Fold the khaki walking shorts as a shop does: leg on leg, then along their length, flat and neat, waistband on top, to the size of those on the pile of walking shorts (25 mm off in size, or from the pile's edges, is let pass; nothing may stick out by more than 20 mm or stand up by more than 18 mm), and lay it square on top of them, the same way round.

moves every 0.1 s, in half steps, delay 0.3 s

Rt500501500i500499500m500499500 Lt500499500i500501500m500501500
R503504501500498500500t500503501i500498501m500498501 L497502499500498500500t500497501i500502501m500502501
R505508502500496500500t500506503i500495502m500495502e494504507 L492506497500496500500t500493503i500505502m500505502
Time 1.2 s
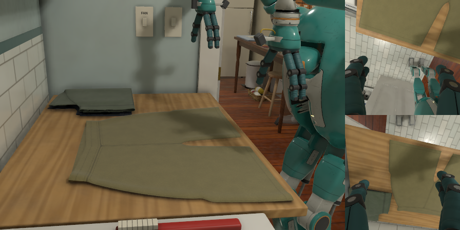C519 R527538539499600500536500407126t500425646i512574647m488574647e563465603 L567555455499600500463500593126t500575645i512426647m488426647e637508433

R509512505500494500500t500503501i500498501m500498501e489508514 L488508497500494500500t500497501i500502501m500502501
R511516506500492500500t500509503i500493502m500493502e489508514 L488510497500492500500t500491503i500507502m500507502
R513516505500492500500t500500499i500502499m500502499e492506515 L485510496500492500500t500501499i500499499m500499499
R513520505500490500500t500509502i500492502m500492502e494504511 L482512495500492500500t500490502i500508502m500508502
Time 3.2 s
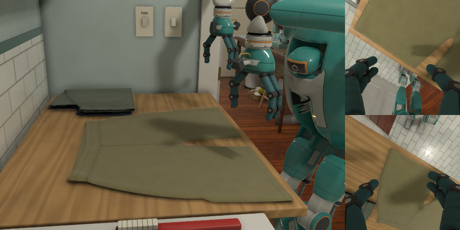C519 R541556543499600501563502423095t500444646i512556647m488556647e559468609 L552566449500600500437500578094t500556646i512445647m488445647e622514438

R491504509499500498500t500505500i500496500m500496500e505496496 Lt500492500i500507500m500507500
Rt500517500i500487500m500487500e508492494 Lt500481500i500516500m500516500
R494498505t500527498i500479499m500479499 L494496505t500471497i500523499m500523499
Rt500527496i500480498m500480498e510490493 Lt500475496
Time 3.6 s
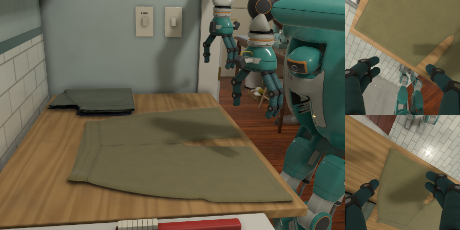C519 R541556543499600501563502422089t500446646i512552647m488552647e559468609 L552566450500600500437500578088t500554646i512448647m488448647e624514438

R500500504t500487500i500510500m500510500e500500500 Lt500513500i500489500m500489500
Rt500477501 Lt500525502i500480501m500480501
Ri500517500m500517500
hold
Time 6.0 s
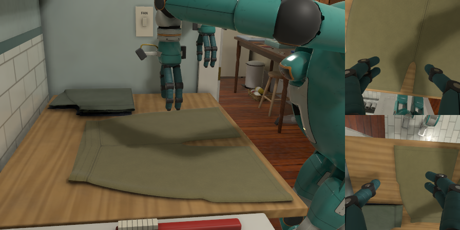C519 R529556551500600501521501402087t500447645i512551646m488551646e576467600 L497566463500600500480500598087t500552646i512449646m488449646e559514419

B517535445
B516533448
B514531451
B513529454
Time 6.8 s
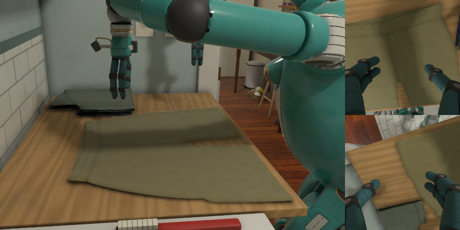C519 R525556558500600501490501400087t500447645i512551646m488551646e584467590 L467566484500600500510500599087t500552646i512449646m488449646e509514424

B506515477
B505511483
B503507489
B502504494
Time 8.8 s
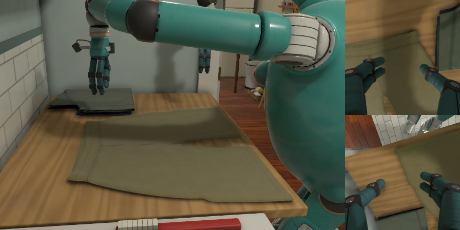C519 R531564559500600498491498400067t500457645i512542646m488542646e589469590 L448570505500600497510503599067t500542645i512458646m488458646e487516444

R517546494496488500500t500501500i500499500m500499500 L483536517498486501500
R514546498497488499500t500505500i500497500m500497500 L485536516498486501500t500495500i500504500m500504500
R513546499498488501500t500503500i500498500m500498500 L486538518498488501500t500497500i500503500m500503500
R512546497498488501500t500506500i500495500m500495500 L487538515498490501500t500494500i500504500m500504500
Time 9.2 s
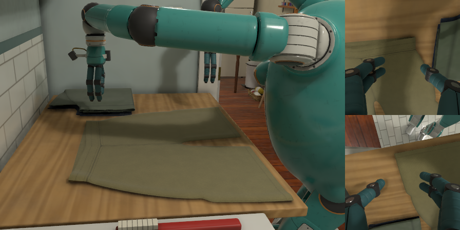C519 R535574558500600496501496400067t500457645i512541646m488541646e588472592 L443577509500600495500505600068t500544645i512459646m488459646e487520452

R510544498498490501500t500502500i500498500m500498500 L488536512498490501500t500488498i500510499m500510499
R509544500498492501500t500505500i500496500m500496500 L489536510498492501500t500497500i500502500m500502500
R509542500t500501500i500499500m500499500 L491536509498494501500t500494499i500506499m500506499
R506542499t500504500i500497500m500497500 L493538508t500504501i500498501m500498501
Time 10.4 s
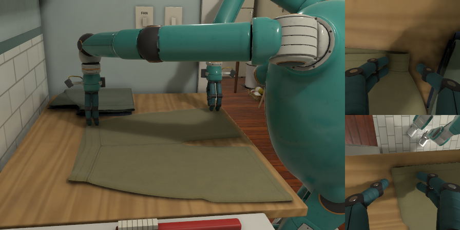C519 R540599557501600493512493401053t500464646i512535647m488535647e577484593 L437599515501600493487507599054t500536646i512465647m488465647e491533469

R498506501 L501506502
R498508501 L501506502
R500508500e498510505 L500506500
R502508499e501514513 L500508500
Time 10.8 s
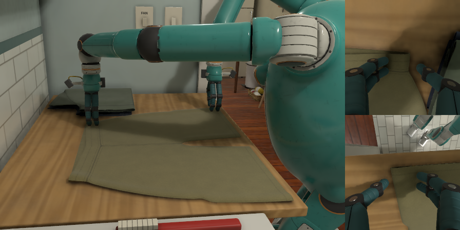C519 R540600557501600493512493401053t500464646i512535647m488535647e577484593 L437600515501600493487507599054t500536646i512465647m488465647e491533469

R500508500e502516514 L500510500
Re500512509
Lt500501500
R502506499497498499500
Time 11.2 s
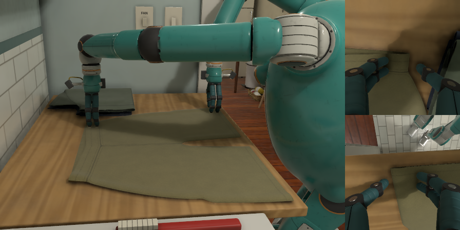C519 R540601557500600494513494401053t500464645i512535647m488535647e576486594 L437600515500600493487507599053t500535646i512465647m488465647e491533469

Lt500501500
R500506500497500499500t500499501
L501508497
R501506497499500498500t500504500i500496500m500496500 L500508496500500500500t500496500i500504499m500504499
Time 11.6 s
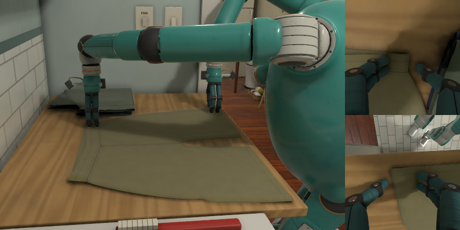C519 R540601557500600494513494401053t500465645i512535647m488535647e576487595 L437600515500600494487506599053t500535645i512465647m488465647e491533469

R500508496500500500500t500511498i500491499m500491499 L500508496502500499500t500490499i500508499m500508499
R502508495502500499500t500521495i500484497m500484497 L501508493502500499500t500481496i500515497m500515497
R501506493502500499500t500524493i500483496m500483496 L501506493502500499500t500478494i500517496m500517496
R500502496502500499500t500519494i500485496m500485496 L500504496t500480494i500518496m500518496
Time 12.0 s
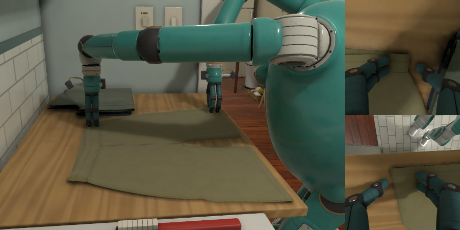C519 R540601557501600495513495401053t500464645i512534647m488534647e576487594 L437600515500600495487505599053t500535645i512466647m488466647e490533467

R501502497503500501500t500490505i500505503m500505503 L499504498503500501500t500507504i500496502m500496502
R501500497t500482507i500510504m500510504 L501502497503500501500t500516506i500491504
R502500495t500481507i500508504m500509504 L500502496t500517506m500490504
R502504495t500490503i500505502m500505502 L499506494t500506502i500494503m500493503
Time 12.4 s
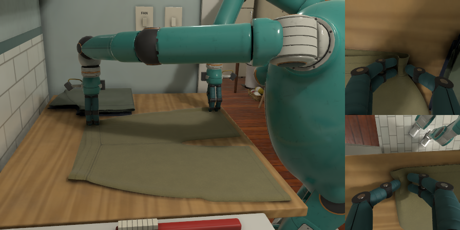C519 R540601556501600497513497401010t500489639i512516643m488516643e574487592 L437601514501600496487504599012t500512640i512483643m488483643e489533464

R500506496t500497501i500502501m500502501 L499506494t500497500i500499502m500499502
R501506497t500507498i500496499m500495499 L499508494t500493498i500503499m500503499
R500506496t500514496i500491497m500491497 L500508491t500486495i500510497m500509497
R500506496t500521492i500485495m500485495 Lt500497500i500502500m500503500
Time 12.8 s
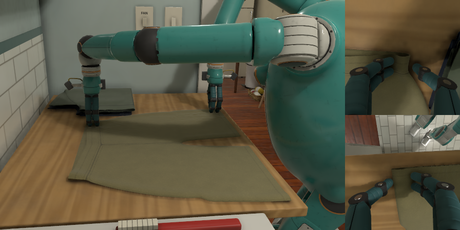C519 R540601555500600498513498401034t500473646i512524647m488524647e574485591 L438600514500600498487502599036t500528646i512476647m488475647e489533463

R500504496t500526488i500479493m500479493 L500506496t500494498i500505499m500505499
R500502496t500523489i500481493m500481493 L500504496t500484494i500513496m500513496
R500500496t500513495i500487496m500487496 Lt500472486i500522492m500522492
R500500496t500508498i500492498m500492498 L498504496t500476487i500520492m500520492
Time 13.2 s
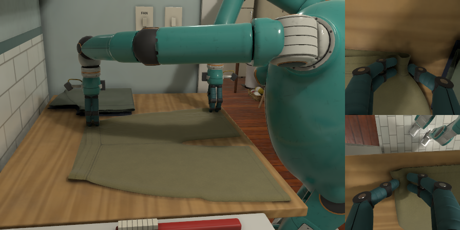C519 R540601554500600498513498401014t500485642i512516644m488516644e574486591 L438601512500600497487503599020t500518643i512482645m488481645e489533461

R500500496t500506499i500493498 L499502494t500484492i500515494m500515494
R500500496t500505499i500493498m500493498 L499502494t500486494i500513496m500513496
R500502496t500506498 Lt500485493i500514495m500514495
R500502496m500492498 L498504496t500484492i500515494m500515494
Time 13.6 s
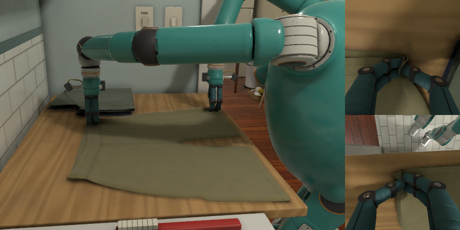C519 R541601553500600498513498401000t500495640i512508643m488508643e573486590 L438601512500600497487503599000t500506639i512492642m488491642e488533460

R500502496t500509496i500490496m500490496 L499506494t500482490i500517492m500517492
R502502495t500513493i500487494m500487494 L499506494t500481489i500518492m500518492
Rt500517490i500484492m500484492 L499506494i500518491m500518491
R500502496t500520488i500481490m500481490 L499504494t500480488i500519491m500519491
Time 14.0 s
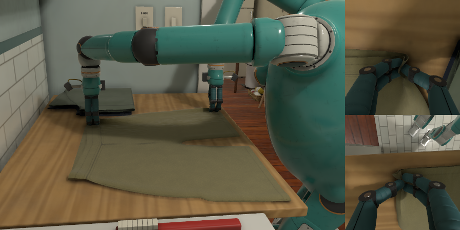C519 R541601553500600498513498401000t500495641i512508644m488508644e573485589 L438600511500600497487503599000t500505640i512492644m488492644e488533459

Rt500521487 L498504492
Ri500481490m500481490
Lt500479488
hold
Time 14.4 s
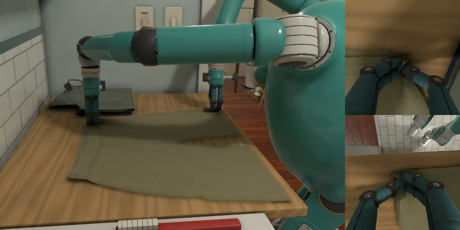C519 R541601552500600498513498401000t500496641i512507644m488507644e572485589 L438600510500600498487502599000t500505640i512493644m488492644e488533457

Li500519490m500519490
Lt500479487
Li500520490
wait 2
R499490498 L499498498
R499476498502500499500 L501490497501500502500
R501466497m500480490 L501482497502500504500
R501462497 L501476497503500505500
R502458495503500501500 L501474497503500505500
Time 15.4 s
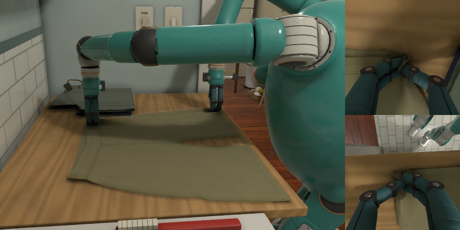C519 R541600551500600497513497401000t500496641i512507644m488507644e573485589 L438600510500600497487503599000t500505641i512493644m488492644e488532457

R501454493i500480490 L500474496503500505500
R501452488504500498500t500521487 L499472494503500505500
R500452487504500498500 L500474491501500506500
R502452486 L500474491501500506500
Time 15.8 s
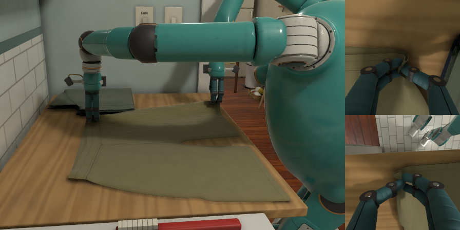C519 R541592551500600499513499401000t500496641i512507644m488507644e577480589 L439596509497600499487501599000t500505641i512493644m488492644e487530452

R501454484503500501500m500480489 L502474490503500505500
R501458484 L502476490
R503464483502500499500 L501480488502500504500
R502470486502500499500 L500484491502500504500
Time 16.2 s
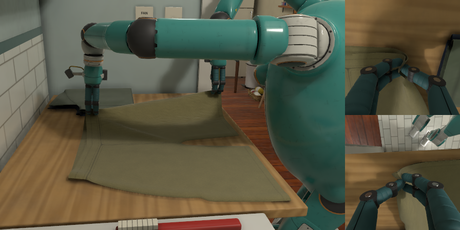C519 R541581548500600501513501401000t500496641i512506644m488507645e581474587 L439590507492600500487499599000t500505641i512493644m488492644e487526448

R502476486 L499486494502500504500
R501486493 L500492496
R501496497
hold
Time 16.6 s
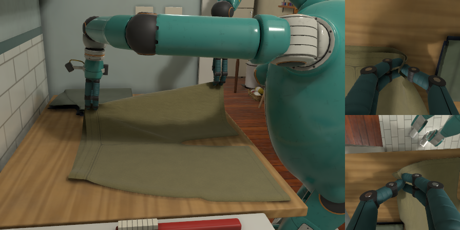C519 R542574545500600503513503401000t500496641i512506645m488507645e584469585 L439585505489599501487497599000t500505641i512493644m488492644e487524443

hold
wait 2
R500486491502500499500 L500494496501500502500
R500472482503500501500 L502484490502500504500
R503460474503500501500 L501476484502500504500
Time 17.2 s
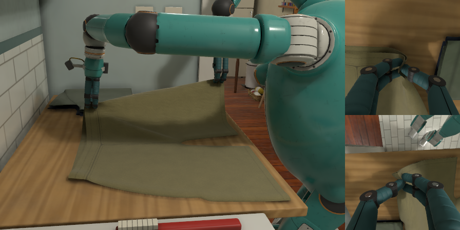C519 R542571543500600503513503401000t500496641i512506645m488507645e584468585 L439584505488599502487496599000t500505641i512493644m488492644e487523442

R504456467503500501500e511472473 L501476479503500505500
R506452460504500500500 L502474477503500505500
R506452455i500480489 L503472472503500505500
R506454451504500498500 L503474470503500505500
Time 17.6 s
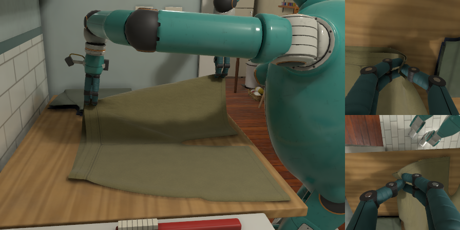C519 R542566540499600504513504401000t500496641i512506645m488507645e585466582 L439581503486599503487495599000t500505641i512493644m488492644e487521439

R507454448 L503474470503500505500
R507458448503500501500e497492475 L503478470503500505500
R506464451503500501500e491498480 L503482472504500503500
R505472458e493496475 L502486475504500503500
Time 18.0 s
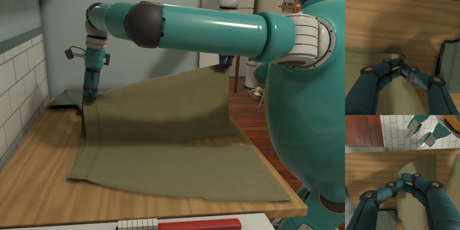C519 R544554529499600508513508401000t500496641i512506644m488507645e587460574 L440574496481598505488492599000t500505641i512493644m488492644e489518431

R504478465502500499500e499490474 L501484479
R504490480e496498486 L503496488
hold
hold
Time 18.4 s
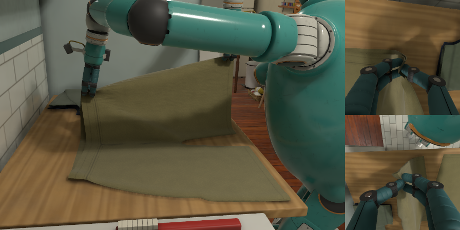C519 R545547520498600509513509401000t500496641i512506644m488507645e587458569 L441570491478597507488490599000t500505641i512493644m488492644e491515423

hold
hold
hold
hold
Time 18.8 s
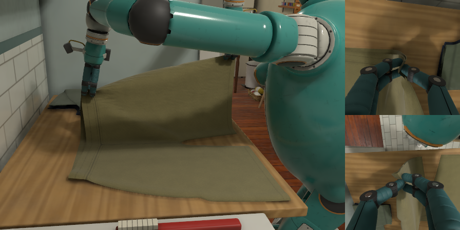C519 R545546518499600510513510401000t500496641i512506644m488507645e586457567 L441570490478597507488490599000t500505641i512493644m488492644e491515421

L498500501
R499500503 L498500501500498500500 B499501499
R497500504 L498500501 B498502498
R498500505 L498500501 B497503498
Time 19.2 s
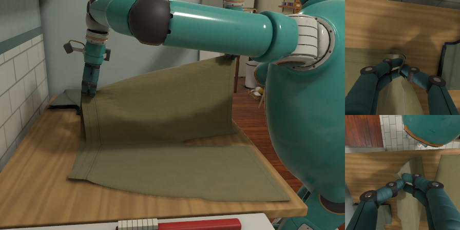C519 R545546518499600510513510401000t500496641i512506644m488507645e586457567 L441570490478597507488490599000t500505641i512493644m488492644e491515421

R496500506501498502500 L496500502 B497503497
R495500509 L497500504 B496504497
R494500511500498500500 L496500506500498500500 B495505496
R494500511 L495500504 B494505496
